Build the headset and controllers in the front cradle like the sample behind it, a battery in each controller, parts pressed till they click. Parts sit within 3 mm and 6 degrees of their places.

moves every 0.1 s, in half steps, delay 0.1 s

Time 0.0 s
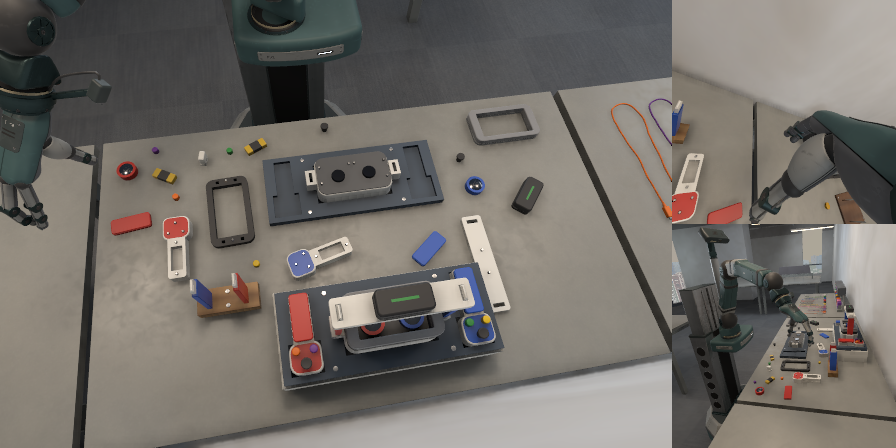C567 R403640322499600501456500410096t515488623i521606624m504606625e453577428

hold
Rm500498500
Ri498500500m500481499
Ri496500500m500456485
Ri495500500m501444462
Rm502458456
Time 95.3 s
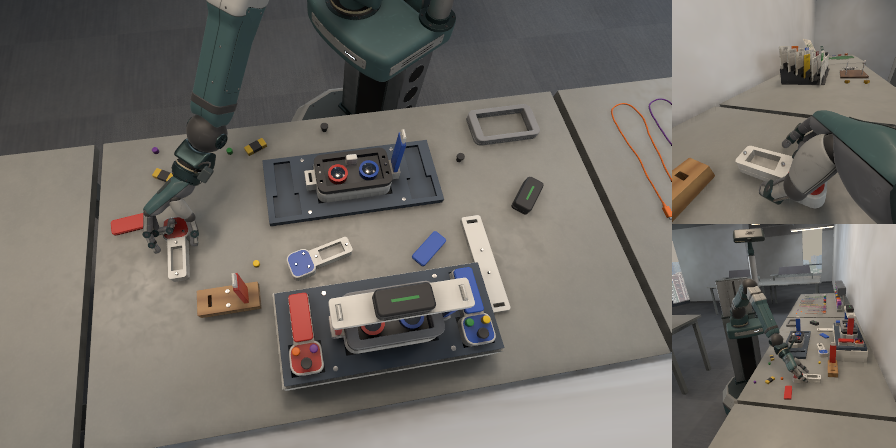C567 R424701323515569429402499479036t516512624i515582626m506543574e478604419

R502512501500500500500i500496500
R502512501t500503500i500495500
Rt500503500i500495500
Rt500504500i500494500
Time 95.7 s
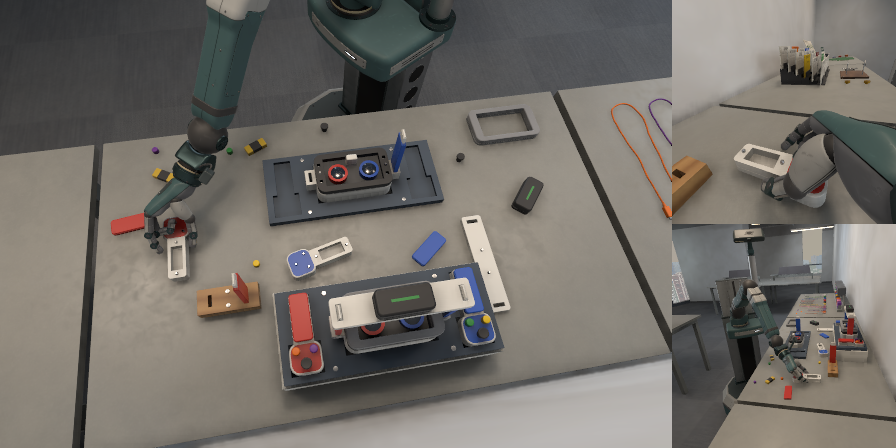C567 R424701323514569429402498478030t515515624i515578626m506543573e478604418

Rt500504500i500494500
Rt500504500i500494500
Rt500504500i500494500
Rt500504500i500493500
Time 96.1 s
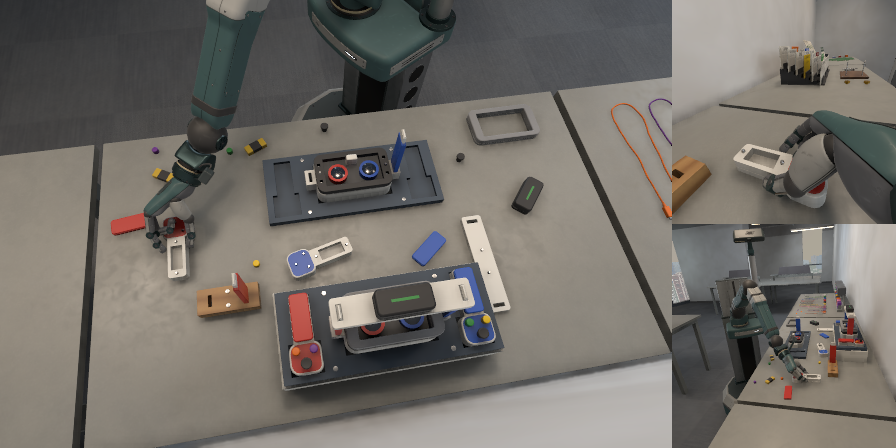C567 R423702323514569429402498478023t515519625i515571626m506543573e478604418

Rt500499500i500493500
Rt500502499i500497499
Rt500506499i501494498m500500501
Rt500511498i501491497m500501498
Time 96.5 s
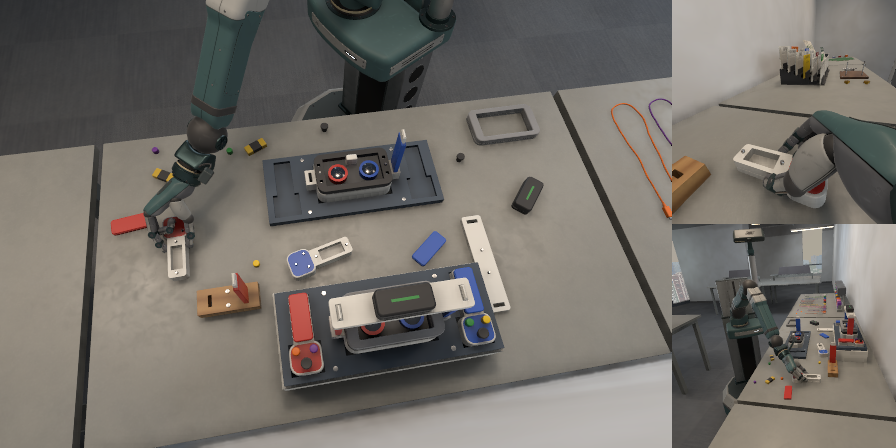C567 R423702323514569429402498478021t515519624i515567626m506543572e477604418

Rt500512498i501489497m500500497
Rt501512498m500500497
R505510498503498499500t500509499i501492498m500500497
R505508498508496501500t500508499i501494499m500500497
R503506497516492502500t500506499i501495499m500500497
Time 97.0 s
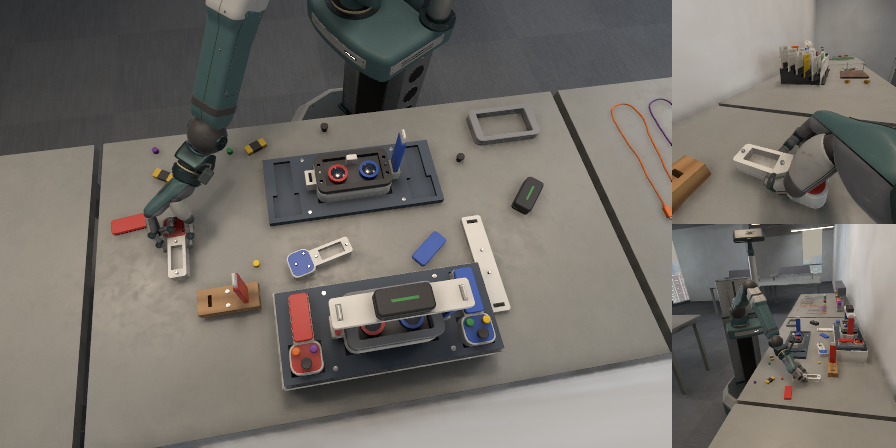C567 R424702323515571431403498477020t516520624i515567625m506544568e478604418

R502504494524486505500m500500497
R502504494529482508500t498504499i500495499m500500499
R503502493530478510500
R502502494530476512500m500500501
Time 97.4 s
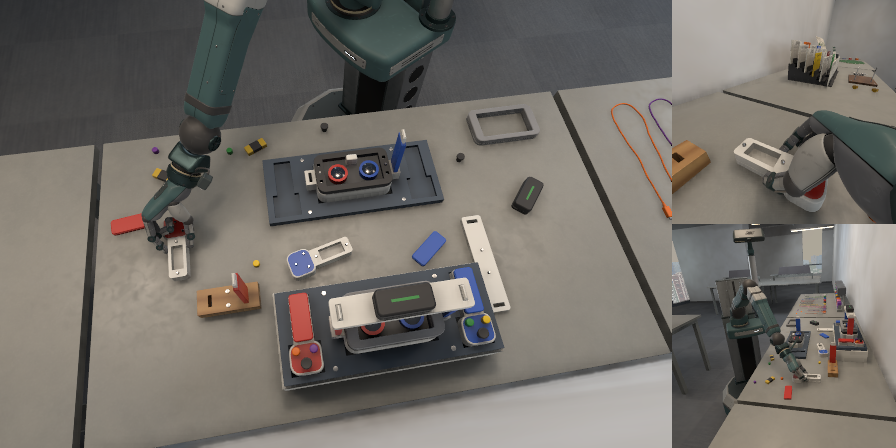C567 R424702322518583448406498465020t517520624i515567625m506544566e478604418

R502502494528476511500m500500502
R502502494527474513500t497504500i501496500
R502502494524472514500m500500502
R502502494524472514500i501496499
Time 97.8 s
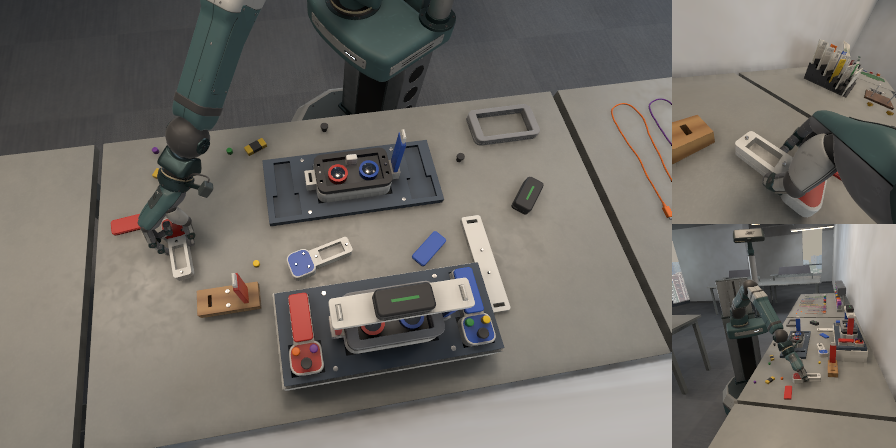C567 R424702322517592465413498450021t516520624i515568626m506544567e478605417

R502500494523472514500
R504500495522470515500m500500501
R503500497519470516500
R503500497517470518500
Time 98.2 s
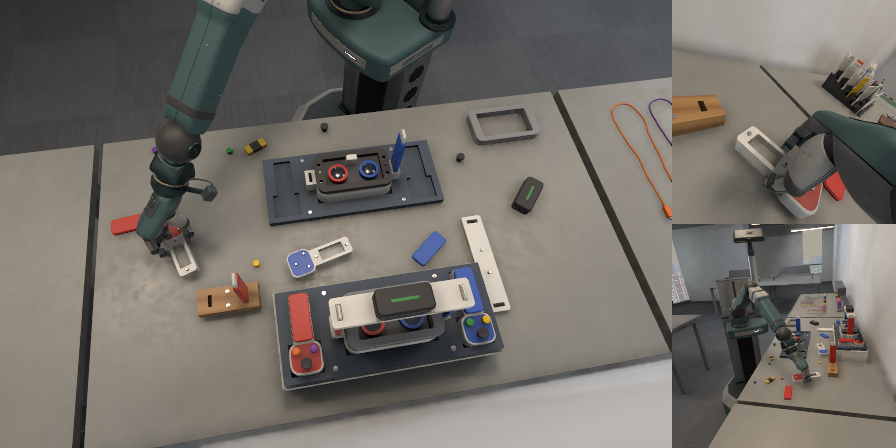C567 R424702322513598484426498433021t516520625i515568625m506544568e478607416

R504502495517470518500
R504502495514468519500
R505502498514468519500
R505500498512470518500
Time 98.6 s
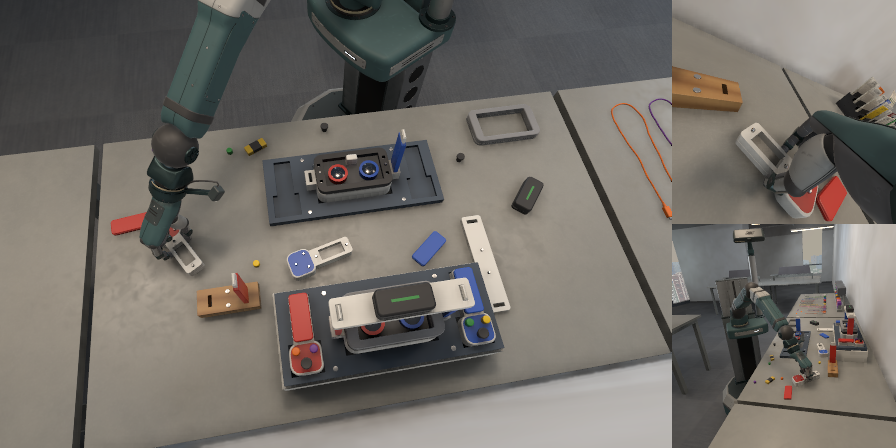C567 R424702322502600496443498418021t515520625i515568625m506544569e478608415

R505500498511470520500
R505502498509470521500
R504502500509470521500
R504502500508470523500
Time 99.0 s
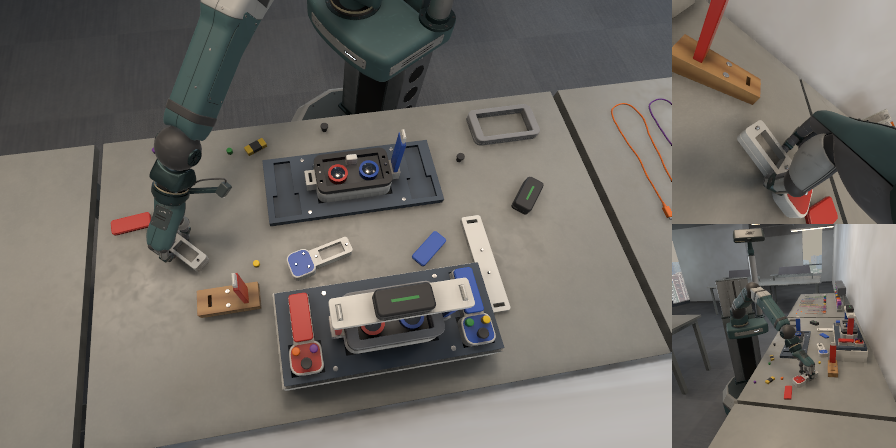C567 R425702322487599503462498407021t515519625i515568625m506544569e479608414

R506502500508470523500
R506502500505470524500
R506502500505472524500
R506502502503472525500
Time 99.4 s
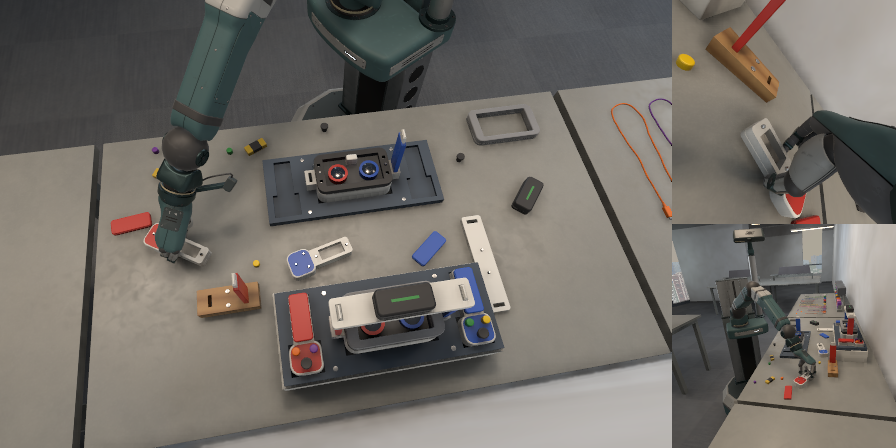C567 R425703322470595503484498401021t515519625i515568625m506544569e481607415

R506502502502472527500
R506502502502474527500
R504502502500476526500
R503502503498480525500
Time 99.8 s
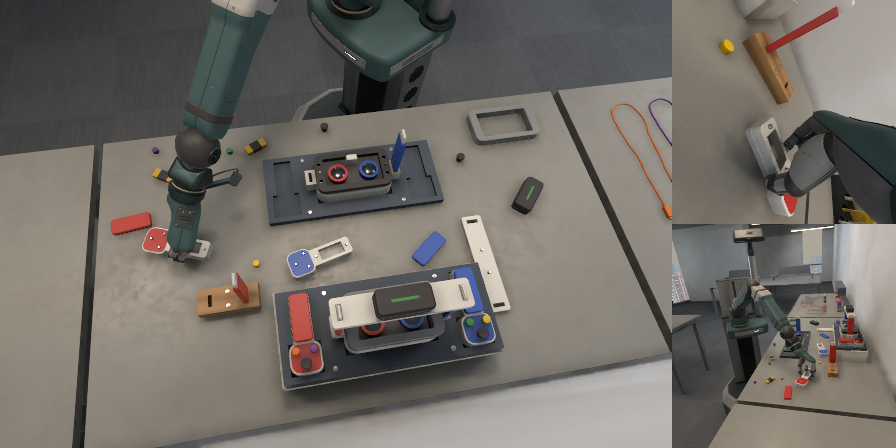C567 R425703322452588497504499400021t514519625i515568625m506544569e482605415

R503502503497482523500t501504499
R504502502498488516500
R502500501499494508500
R500500500
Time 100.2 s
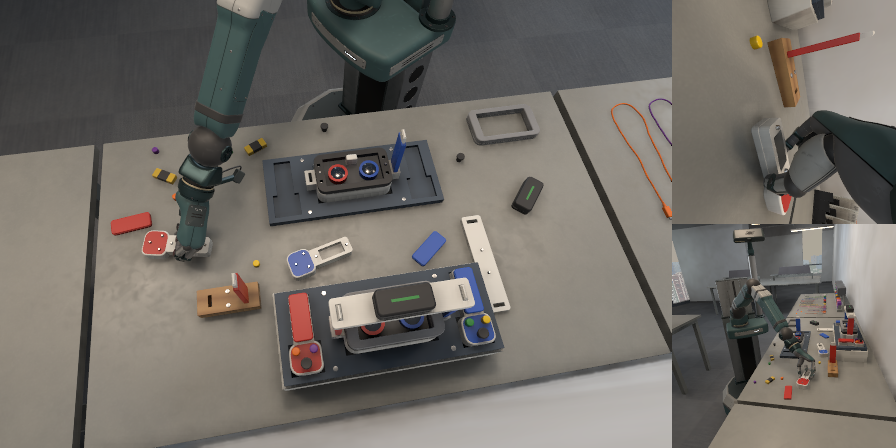C567 R426703322441580490515498401021t515519624i515568625m506544569e483604416

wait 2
Rt500502500i500498500
R500498500t500500501i500500501
Rt500498500i500502500
R500496500t500496500i500504500
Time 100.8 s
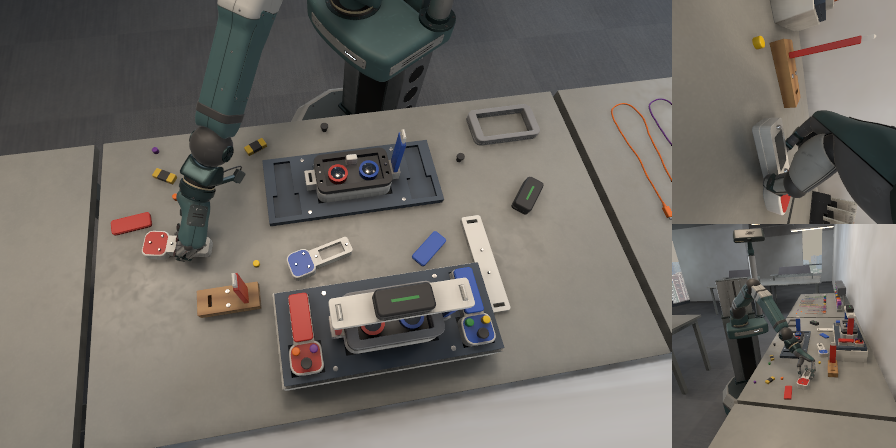C567 R426703322440580489515498401023t515518625i515569626m506544569e483604416

R500484500t500490499i500514499m500500501
R499470502t500485500i500519500m500500502
R497462501500504494500t500490500m500500504
R496460500501510487500m500500504
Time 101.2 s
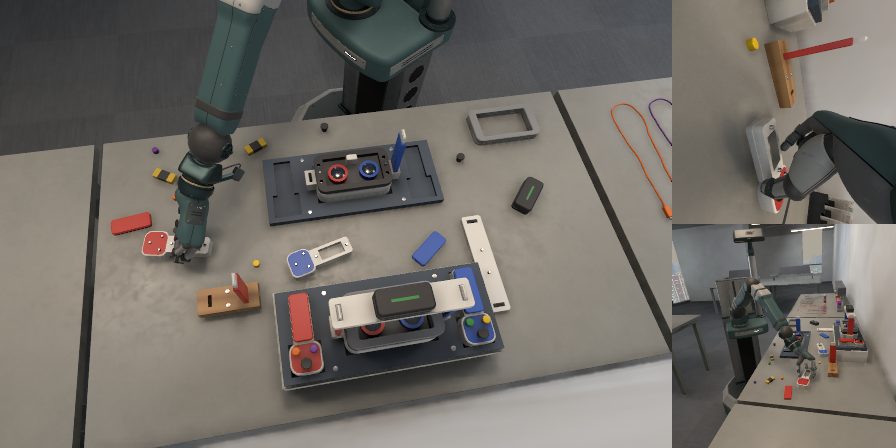C567 R426698322441580490515498401042t515507625i515584626m506544570e484601417

R496472500502516479500m500500503
R494484500502520475500m500500502
R494494500501520477500
R494496500500516483500
